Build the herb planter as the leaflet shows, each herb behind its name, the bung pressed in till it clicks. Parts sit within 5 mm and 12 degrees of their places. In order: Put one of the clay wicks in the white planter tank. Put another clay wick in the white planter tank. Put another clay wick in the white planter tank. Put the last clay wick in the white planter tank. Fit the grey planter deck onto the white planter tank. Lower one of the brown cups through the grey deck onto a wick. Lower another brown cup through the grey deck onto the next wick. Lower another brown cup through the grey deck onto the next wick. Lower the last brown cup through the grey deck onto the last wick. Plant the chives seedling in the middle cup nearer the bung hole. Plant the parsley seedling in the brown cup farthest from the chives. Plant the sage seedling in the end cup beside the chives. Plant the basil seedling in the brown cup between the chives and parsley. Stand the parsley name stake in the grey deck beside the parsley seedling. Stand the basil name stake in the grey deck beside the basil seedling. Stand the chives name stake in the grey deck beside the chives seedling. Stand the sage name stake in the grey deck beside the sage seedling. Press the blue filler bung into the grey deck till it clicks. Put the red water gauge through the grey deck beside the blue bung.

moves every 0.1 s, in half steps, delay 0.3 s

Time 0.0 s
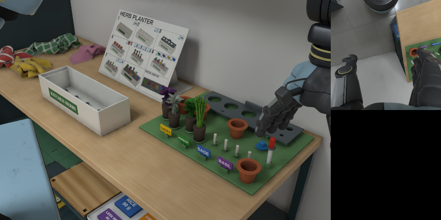C530 R565592378500600500455500589152t500408676i530590678m500590678r470590678e513432328

hold
B495500502
B483500509
B467500517
B454499524
B447499528
R498500500 B446499527
B452499524
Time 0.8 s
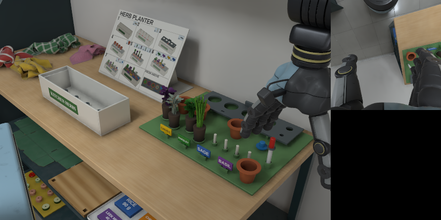C530 R550592378500600500452500587152t500408676i530590678m500590678r470590678e501432326

B464499519
B481500510
B494500505
B500500511
R502500500 B501500523
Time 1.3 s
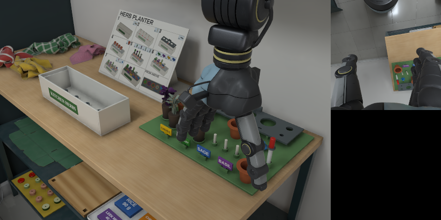C530 R524591377501600500445501584152t500408676i530590678m500590678r470590678e479432321

B500500535
R496498502 B500500546
B500500555
R498500502 B501500563
B501500569
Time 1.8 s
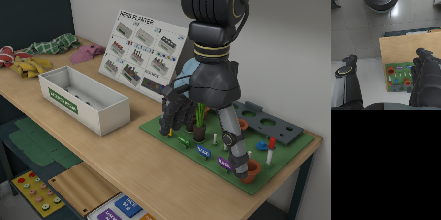C530 R514592387500600500437500578152t500408676i530590678m500590678r470590678e474432327

B501500574
R500500500 B500500576
B500500577
B500500577
B500500575
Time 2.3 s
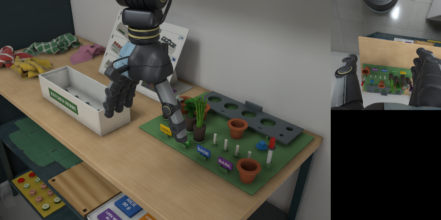C530 R481592410500600500420500560152t500408676i530590678m500590678r470590678e457432342

B500500570
B500500563
B500500555
B500500546
R502500498 B500500536
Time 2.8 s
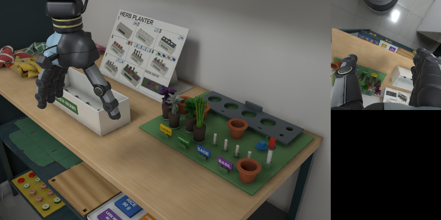C530 R442592424500600500407500538152t500408676i530590678m500590678r470590678e437432353

B500500525
R504500500 B500500513
R504500500 B504500503
R504500500 B514500498
B527500496
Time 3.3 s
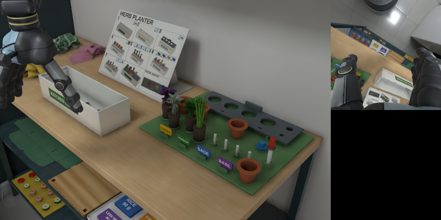C530 R424592427501600500404501526152t500408676i530590678m500590678r470590678e427432355

B540500495
B551499493
B559499492
B564499494
B565500495
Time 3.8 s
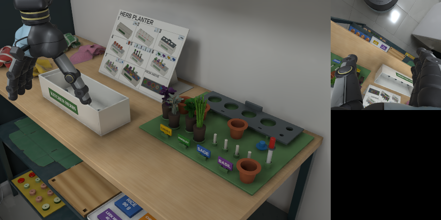C530 R431592442500600500404500528152t500408676i530590678m500590678r470590678e432432370

B563500494
B557499493
B548499493
B537500497
B524500500
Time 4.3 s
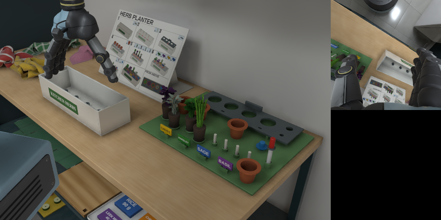C530 R446592475500600500405500531152t500408676i530590678m500590678r470590678e444432400

hold
hold
hold
hold
hold
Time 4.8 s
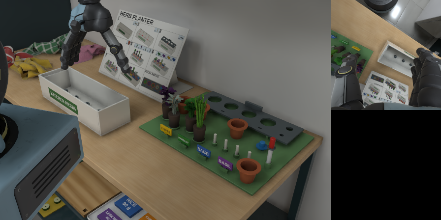C530 R448592482500600500405500531152t500408676i530590678m500590678r470590678e448432411

hold
hold
hold
R502500500
R508498496500504500500t500503500i500496500m500496500r500496500
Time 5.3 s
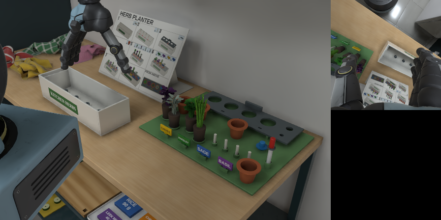C530 R448592482500600500405500531152t500408676i530590678m500590678r470590678e448432410

R518494492500512500500t500507500i500493500m500493500r500493500
R534490486500520502500t500510500i500490500m500490500r500490500
R546486479502528502500t500510500i500490500m500490500r500490500
R558484475502534502500t500509499i500490499m500490499r500490499
R562484473500538502500t500508499i500490499m500490499r500490499
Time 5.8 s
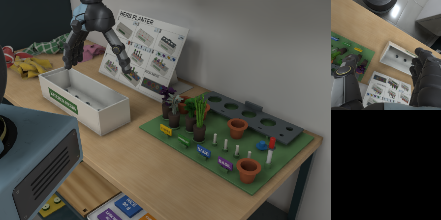C530 R453590480500600500409500540142t500416677i530581679m500581679r470581679e449431409

R564484473500538502500t500507500i500490500m500490500r500490500
R564482473502538502500t500506500i500489500m500489500r500489500
R562482471502538502500t500507500i500489500m500489500r500489500
R562482471502538502500t500508500i500488500m500488500r500488500
R562482473502538502500t500509499i500489500m500489500r500489500
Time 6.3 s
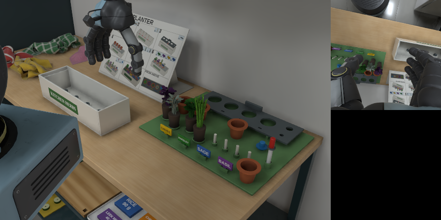C530 R468586474498600502425498566118t500426676i530567678m500567678r470567678e453427401

R564482473502538502500t500509499i500488500m500488500r500488500
R564484473502538502500t500509500i500488500m500488500r500488500
R564484473502538500500t500510500i500488500m500488500r500488500
R564482473500538500500t500511500i500489500m500489500r500489500
R562482473500538500500t500511500i500489500m500489500r500489500
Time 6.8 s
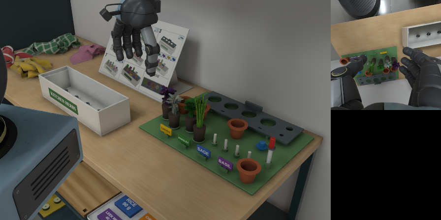C530 R484582467497600505452494588088t500437676i530549678m500549678r470549678e457425395

R562482473502538500500t500510500i500488500m500488500r500488500
R562484473502538500500t500510500i500495500m500495500r500495500
R562482473502538500500t500511500i500495500m500495500r500495500
R562482473502538500500t500512500i500497500m500497500r500497500
R562482473502538500500t500512500
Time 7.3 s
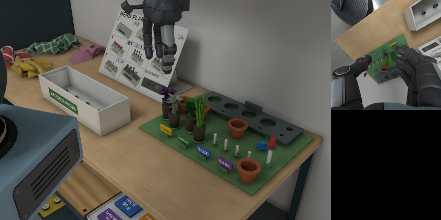C530 R500577459499600507485493599058t500452676i530533678m500533678r470533678e459423390

R564484471502538500500t500503500i500498500
R562484473502538498500t500512497i500493498m500493498r500493498
R562484473502538498500t500502500i500499500m500499500r500499500
R562482473502538498500t500502500
R562482473502538498500t500509498i500497500m500497500r500497500
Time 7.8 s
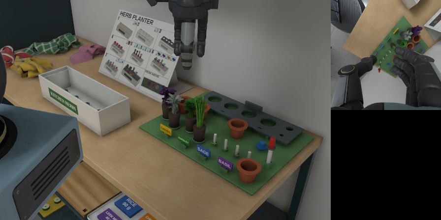C530 R517573452501600509520491598042t500464676i530529678m500529678r470529678e461422386

R562482473502538498500t500501501i500502501m500502501r500502501
R560484473502538498500
R556484475502536498500t500497501
R552486477502532498500
R540490483502524498500i500501500
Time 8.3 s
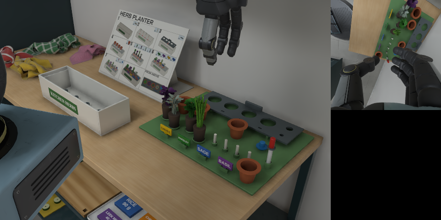C530 R533568445506599510552489585036t500469676i530529678m500529678r470529678e463422385

R524494488500516498500
R514496494
R508498498500504500500
hold
hold
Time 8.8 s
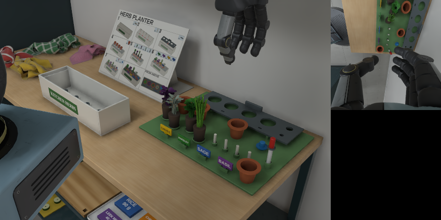C530 R542566441509599510567487573038t500468676i530530678m500530678r470530678e464422385

hold
hold
R500502500
R500508500e494510506
R500518500e494520506
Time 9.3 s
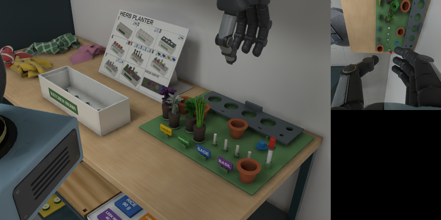C530 R542566441509599510568487572038t500468676i530530678m500530678r470530678e464422385

R500528500e496530502
R500536500e500538500
R500546500e500544502
R498554500e504548504
R498554500e504546504
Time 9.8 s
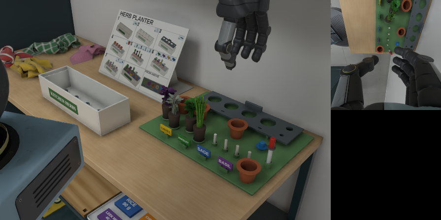C530 R543572441509599510568487572038t500468676i530530678m500530678r470530678e463428386

R500546500e502544502
R502542500e500542500
R500538500e498542498
R500540500e498542498
R500542500e500542500
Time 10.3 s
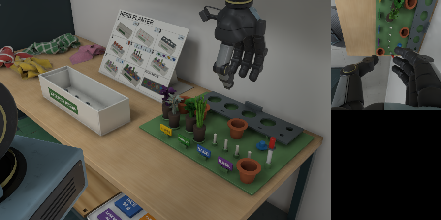C530 R543585441509599510568487572039t500468676i530530678m500530678r470530678e464440387

R500544500e500542500
R500544500e500542500
R500542500e500542498
R500538500e498542498
R500540500e498542498
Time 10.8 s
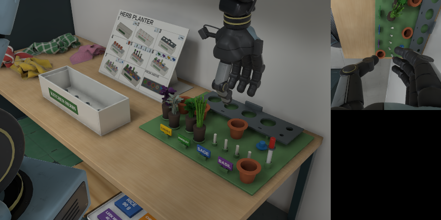C530 R543597441509599510568487572039t500468676i530530678m500530678r470530678e464451387

R500544500e500544500
R500546500e500544500
R500544500e498544500
R500542500e498544500
R500542500e500544498
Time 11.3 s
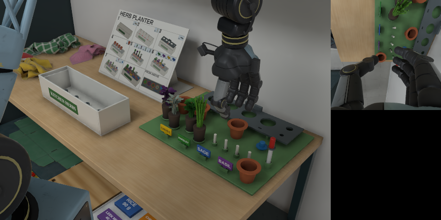C530 R543607441509599510568487572039t500468676i530530678m500530678r470530678e464462387

R500544500e500544500
R500544500e500544500
R498544500e500544500
R500538500e498542496
R500530500e494540494
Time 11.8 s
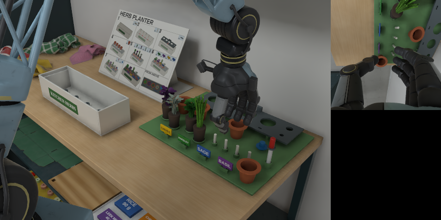C530 R543618441509599510568487572039t500468676i530530678m500530678r470530678e464474387

R500520500e496528496
R500512500e498514498
Re502502502
R500502498
hold
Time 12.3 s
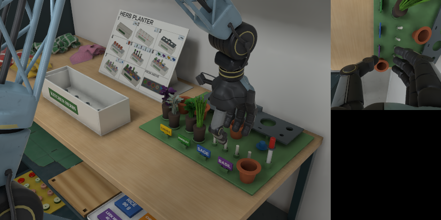C530 R543625441509599510568487572039t500468676i530530678m500530678r470530678e463482386

hold
R500488502i500498499m500498499r500498499
R502474504t500504500i500495499m500495499r500495499
R510474512t500507500i500495500m500494500r500494500
R520488522t500505500i500496500
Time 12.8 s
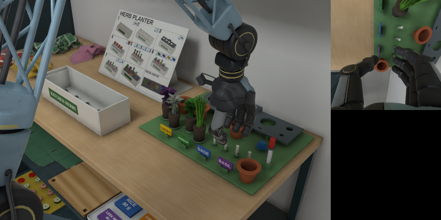C530 R543625441509599510568487572038t500468676i530530678m500530678r470530678e463482385

R531522536t500505500i500496500m500496500r500496500
R539552545t500505500i500495500m500495500r500495500
R535570540
R526570528t500507498i500497499m500496499r500496499
R512554512t500501500i500499500m500499500r500499500
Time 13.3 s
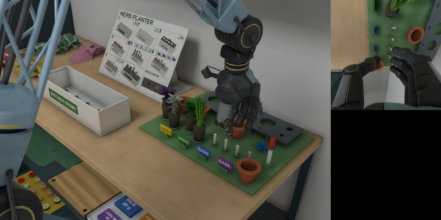C530 R548626448508599509568488572024t500475676i530523678m500522678r470522678e467486391

R504536504i500499500
R500522500
R500512500500500498500
hold
hold
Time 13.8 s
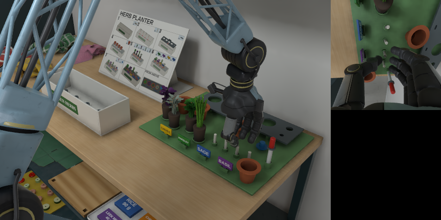C530 R552639452509599509568487572019t500478675i530520678m500520678r470520678e474492399

hold
hold
R498508500
R498518502t500501500i500499500m500498500r500498500
R500526502i500499500m500499500r500499500
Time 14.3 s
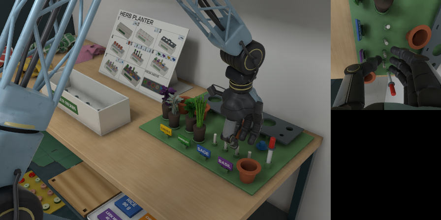C530 R552639452509599509568487572019t500478675i530520678m500520678r470520678e474493399

R502528500t500503499m500498499r500498499
R500522498t500501500i500498500m500499500r500499500
R500514500t500502500i500499500m500499500r500499500
R500506500t500502500m500498500r500498500
Rt500499500m500501500r500501500
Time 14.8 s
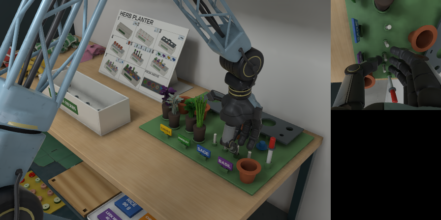C530 R552645452509599509568487573016t500479675i530519678m500518678r470518678e476495401

Rt500500501m500501500r500501500
Ri500499500m500499500r500499500
Rt500504500i500496500m500496500r500496500
Rt500505500
Rt500505500i500496500m500496500r500496500
Rt500505500i500496500m500495500r500495500
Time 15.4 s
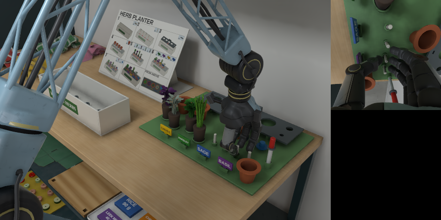C530 R552646452509599509568487572013t500480676i530517678m500517678r470517678e477495401

Rt500505500i500496500
Rt500499500i500496500m500501500r500495500
Ri500496500m500501499r500495500
Ri500496500m500500499
Rt500503499i500501500m500498499r500501500
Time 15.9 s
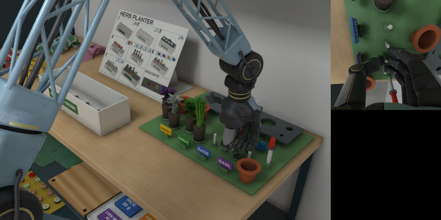C530 R552645452509599509568487572006t500485676i530511678m500515679r470511678e477495401

Rt500506498i500500499m500496499r500500499
hold
hold
hold
Rt500503499
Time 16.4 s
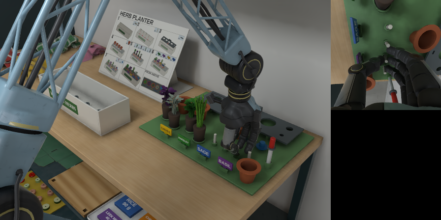C530 R552646452509599509568487572006t500486676i530509677m500515678r470508677e477495401

R500492500
R500482500
R498466500
R496454500
R484440496500496500500
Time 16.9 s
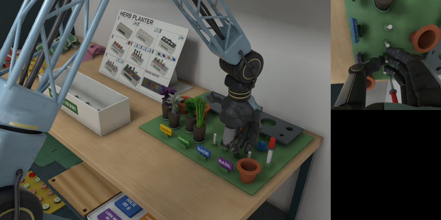C530 R552644452509599509568487572006t500486675i530509677m500515678r470508677e476495401

R464428490500488500500
R440424483500480500500
R420432481502474500500
R406446487502470502500
R398456497500468502500
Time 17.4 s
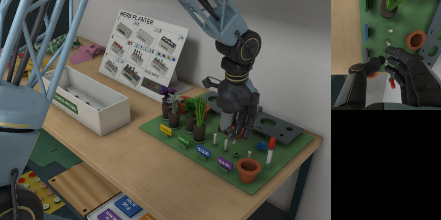C530 R545628450509599510562486577006t500486675i530509677m500515678r470508677e467485391

R394462511500466502500
R394468523500466502500
R398474535500466502500
R401480545498468502500
R403486553498470502500
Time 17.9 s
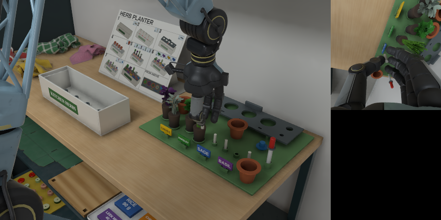C530 R516616452505599514535485593005t500486675i530509677m500515678r470508677e453476376

R403488559500470502500
R407490563500472500500
R409492565500472500500
R411494569500472502500
R413494571500472502500m500495498
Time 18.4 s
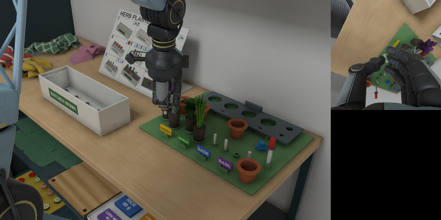C530 R494612464501599514511486598005t500486675i530509677m500515678r470508677e446474375

R415496571500474502500
R415498573502474502500
R417498573502474500500
R417498575500474500500
R415500577500474500500
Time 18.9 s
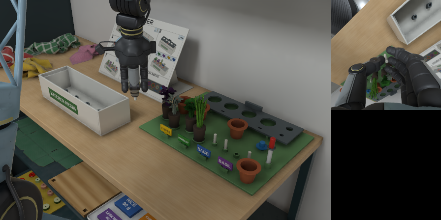C530 R471611483497599514487486598005t500486676i530509677m500515678r470508677e443477383

R417502577502474502500
R419502575502474502500
R419502575502476500500e481528556
R419504577500476500500e479532558
R417506579500476500500e481534560
